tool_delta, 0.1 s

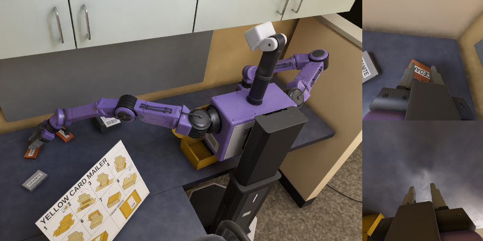R 476 1117 1310, 0 100 0, 90 0 43, 40. L -577 1125 901, -71 66 -23, -31 1 95, 40. Base. Camera 1188, 7 71 70, 99 -11 0

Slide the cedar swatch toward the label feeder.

R500501500500500500500 L501499503498502500500 B500500500
